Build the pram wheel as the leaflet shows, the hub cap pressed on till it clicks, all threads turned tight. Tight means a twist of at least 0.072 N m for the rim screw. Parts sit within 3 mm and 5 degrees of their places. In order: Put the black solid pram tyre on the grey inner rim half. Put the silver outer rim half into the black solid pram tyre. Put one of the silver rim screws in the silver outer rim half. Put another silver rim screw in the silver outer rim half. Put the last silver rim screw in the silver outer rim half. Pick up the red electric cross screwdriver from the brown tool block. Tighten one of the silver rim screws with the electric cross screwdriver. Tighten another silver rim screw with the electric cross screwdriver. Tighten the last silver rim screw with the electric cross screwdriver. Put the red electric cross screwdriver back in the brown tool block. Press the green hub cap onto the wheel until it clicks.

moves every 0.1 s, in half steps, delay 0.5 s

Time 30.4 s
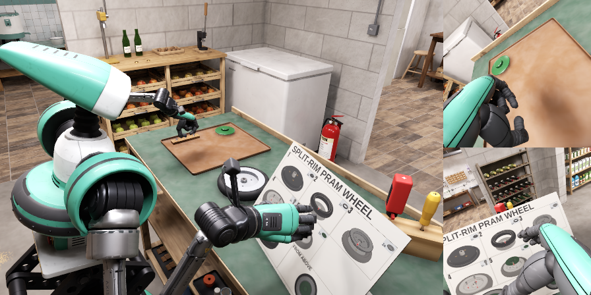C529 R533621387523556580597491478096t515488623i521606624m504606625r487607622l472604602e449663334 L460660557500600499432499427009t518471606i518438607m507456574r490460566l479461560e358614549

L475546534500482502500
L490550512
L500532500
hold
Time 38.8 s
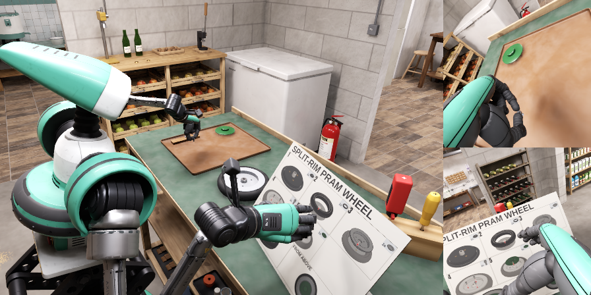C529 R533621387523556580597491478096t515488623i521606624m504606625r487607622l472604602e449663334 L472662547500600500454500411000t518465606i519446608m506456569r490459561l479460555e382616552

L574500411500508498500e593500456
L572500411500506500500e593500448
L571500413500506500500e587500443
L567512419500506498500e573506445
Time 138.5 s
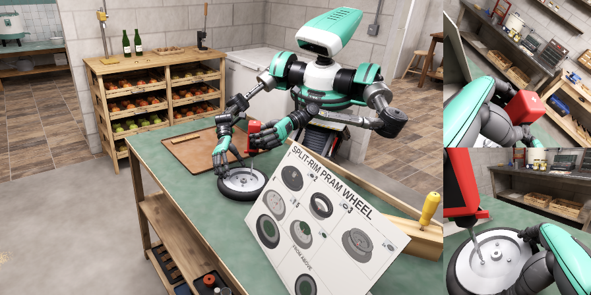C529 R514667501546577456445486418096t517488622i521606624m504606625r487607621l472604602e520650625 L528627494407534515516500599036t515481624i521430625m504430625r488429622l472432609e658627521

Rr497495502
hold
hold
hold
hold
hold
hold
hold
Rt495504500
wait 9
Rr498495501
hold
hold
hold
Rr497495502
hold
hold
hold
hold
hold
Rr497494502
hold
Rr497494501
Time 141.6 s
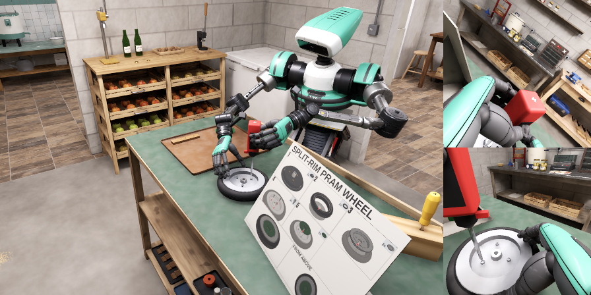C529 R514667501545577456444486418096t517488622i521606624m504606625r488607622l472604602e520650625 L528627494407534515516500599036t515481624i521430625m504430625r488429622l472432609e658627521

hold
hold
hold
Rr497494502
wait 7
Lt502459484m501512496l499502500
hold
hold
hold
hold
hold
Ll501502500
hold
hold
Rr497493502
hold
hold
hold
hold
hold
hold
Rt495505501
hold
hold
hold
Rr497494502
hold
hold
hold
hold
Ll501503499
hold
hold
hold
hold
hold
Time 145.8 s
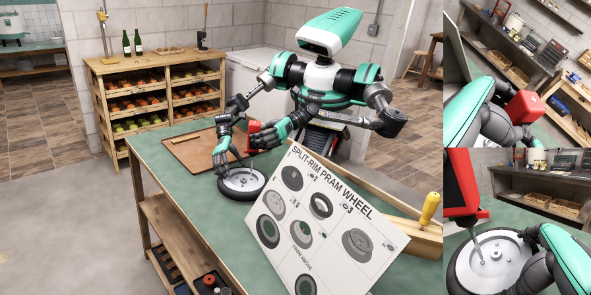C529 R514667501545577456444486418096t517488622i521606624m504606625r488607622l472604602e520650625 L528627494407534515516500599036t515480624i521430625m504430625r488429622l472432610e658627521

hold
hold
Rt494505500
hold
hold
hold
Rt495504501
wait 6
Rt495505501r497494501
hold
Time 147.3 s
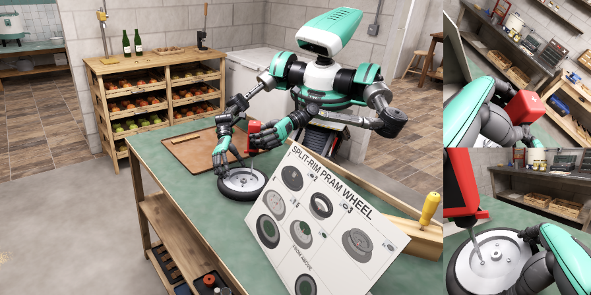C529 R514667501545577456444486418096t517488622i521606624m504606625r487606622l472604602e520650625 L528627493407534515516500599036t515481624i521430625m504430625r488429622l472433609e658627521

Rt495505500 L500502498
Rr497495501 L500502496
L500504494
Rr497494502 L500504494
L500506496
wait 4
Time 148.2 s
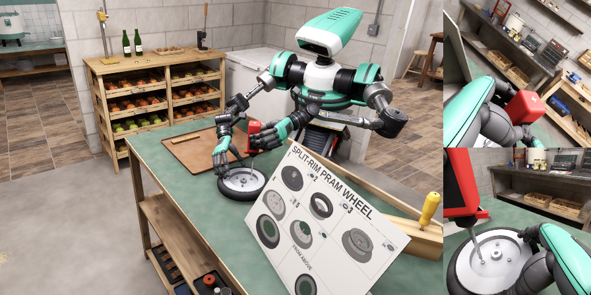C529 R514667501546577456445486418096t517488622i521606624m504606625r487607621l472604602e520650625 L528627493407534515516500599036t515481624i521430625m504430625r488429622l472433609e659627521

hold
Rr497493502
hold
L498500498
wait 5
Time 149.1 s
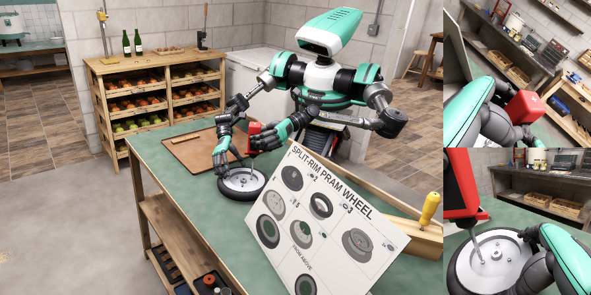C529 R514667501545577456444486418096t517488622i521606624m504606625r487607622l472604602e520650625 L528628493407534515516500599036t515481624i521430625m504430625r488429622l472433609e659628521

hold
hold
Rr498492503
hold
hold
hold
Rr497493502
Rr497493501
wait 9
Rr498492502
hold
Lt503459485m500512496l502502500
hold
hold
hold
Ll501501500
Rr497492502
hold
hold
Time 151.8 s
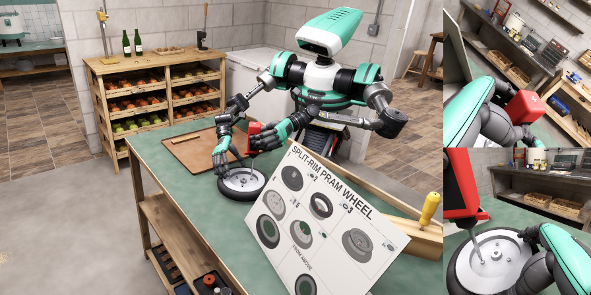C529 R514667501545577456444486418096t517488622i521606624m504606625r488607621l472604602e520650625 L528628493407534515516500599036t515480624i521430626m504430625r488430621l473433609e659628521

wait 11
Lt502459485r501505499l500501500
hold
hold
hold
Rr498492503 Ll500502499
hold
hold
hold
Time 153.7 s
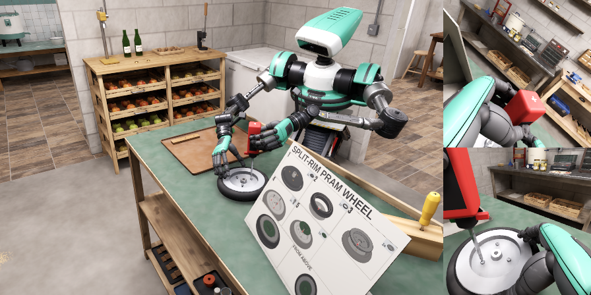C529 R514667501545577456445486418096t517488622i521606624m504606625r487607621l472604602e520650625 L528628493407534515516500599036t515480624i521430626m504429625r488429622l472432609e659628521

Rr497492502
hold
Rr497492501
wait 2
L498504496
L500508496
L500512496
L500512498
L498512498
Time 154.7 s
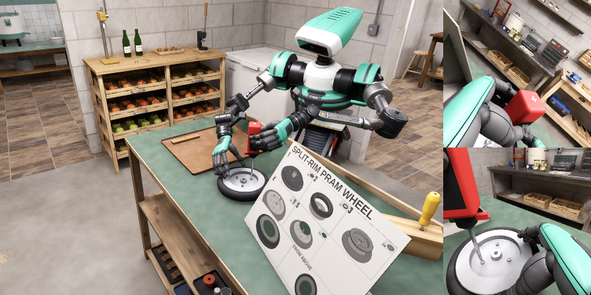C529 R514667501545577456444486418096t517488622i521606624m504606625r487606621l472604602e520650625 L528628493407534515516500599036t515480624i521430626m504429625r488429622l472432609e659628521

L498514498
L498514498l501502500
Rr498493502
hold
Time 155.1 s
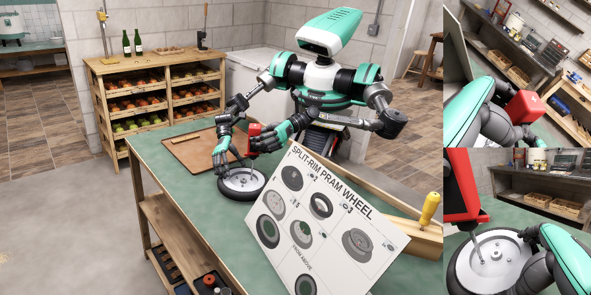C529 R514667501545577456444486418096t517488622i521606624m504606625r487606621l472604602e520650625 L528630492407534515516500599036t515480624i521430626m504429625r488429622l472433609e659629521

Rr498494502
hold
hold
hold
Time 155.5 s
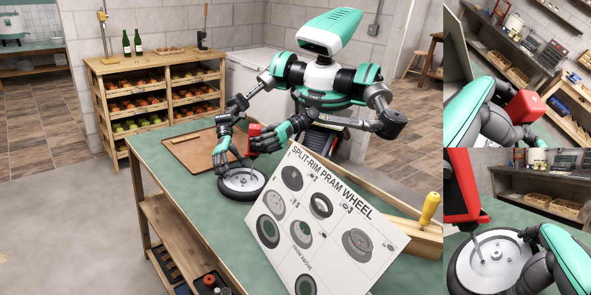C529 R514667501545577456444486418096t517489622i521606624m504606625r487606622l472604602e520650625 L528630493407533515516501599036t516480624i521430626m504429625r488429622l473433609e659629521

hold
hold
hold
hold
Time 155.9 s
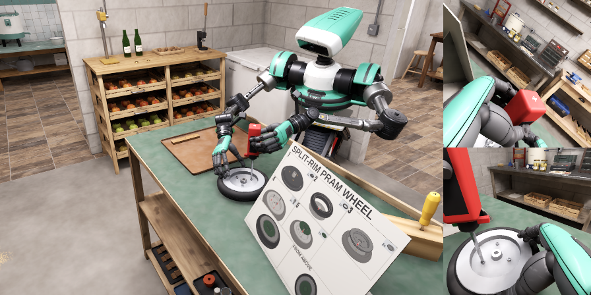C529 R514667501545577456444486418096t517489622i521606624m504606625r487606622l472604602e520650625 L528630493407533515516501599036t516480624i521430626m504430625r488429622l473433609e659629521

hold
Rr498495502
Lt500459485
hold
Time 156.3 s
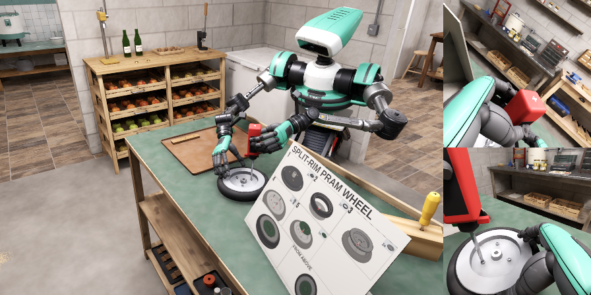C529 R514667501545577456444486418096t517489622i521606624m504606625r487606622l472604602e520650625 L528630493407533515516501599036t516480624i521430626m504430625r488429622l473433609e659629521

hold
Rr497495501
hold
hold
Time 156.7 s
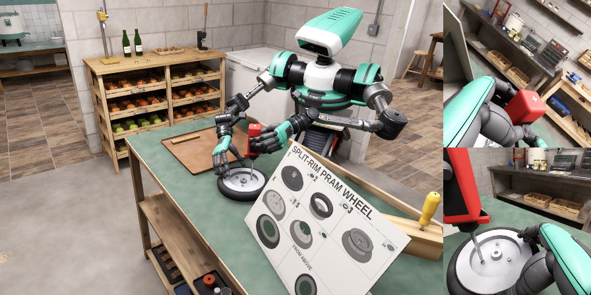C529 R514667501545577456444486418096t517489622i521606624m504606625r488606622l472604602e520650625 L528630493407533515516501599036t516480624i521430626m504429625r488429622l473433609e659629521

L498512496
hold
Rr497495501 L498514496
hold
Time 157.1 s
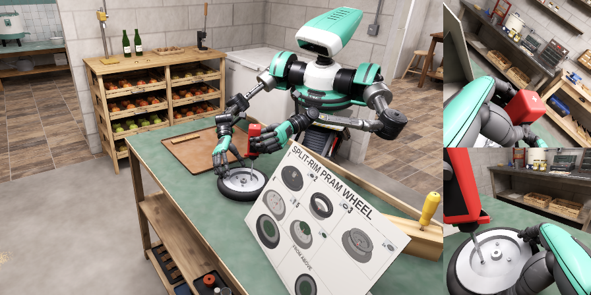C529 R514667501545577456444486418096t517489622i521606624m504606625r488606622l472604602e520650625 L528630493407533515516501599036t515480624i521430626m504429625r488429622l473433609e659629521

hold
hold
Rr497496501
hold
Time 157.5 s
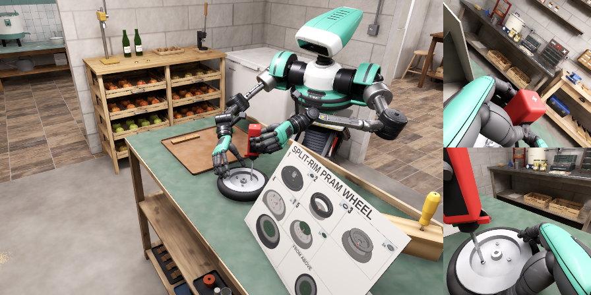C529 R514667501545577456444486418096t517489622i521606624m504606625r487606622l472604602e520650625 L528630493407533515516501599036t516480624i521430626m504430625r488429622l473433609e659629521

hold
Rt494504501
hold
hold
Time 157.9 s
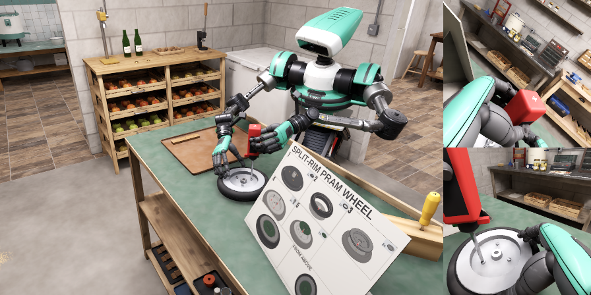C529 R514667501545577456444486418096t517489622i521606624m504606625r487607621l472604602e520650625 L528630493407533515516501599036t516480624i521430626m504430625r488429622l473433609e659629521

Rt495504500
hold
Rr498496502
hold
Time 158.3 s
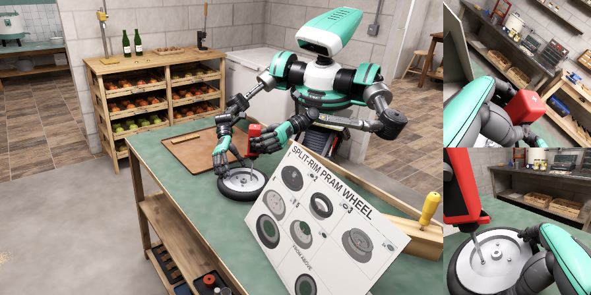C529 R514667501545577456444486418096t516489622i521606624m504606625r487606621l472604602e520650625 L528630493407533515516501599036t516480624i521430626m504430625r488429622l473433609e659629521

hold
hold
hold
hold
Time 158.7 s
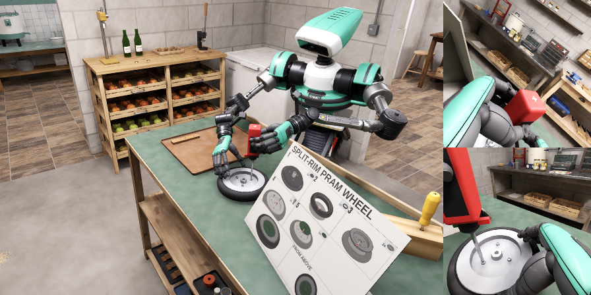C529 R514667501546577456444486418096t516489622i521606624m504606625r487607621l472604602e520650625 L528630493407533515516501599036t515480624i521430626m504430625r488429622l473433609e659630521

hold
Rt496503500r498496501
hold
hold
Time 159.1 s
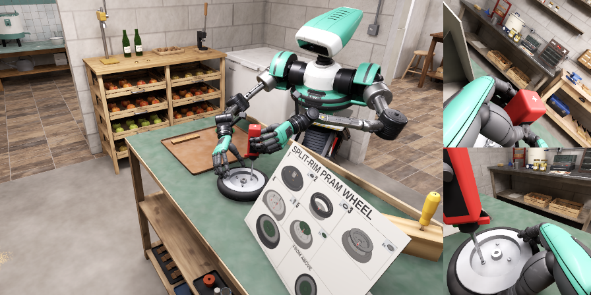C529 R514667501545577456444486418096t516489622i521606624m504606625r488607622l472604602e520650625 L528630493407533515516501599036t515480624i521430626m504430625r488429622l473433609e659630521

Lt499459485m501513496l501501500
hold
hold
hold
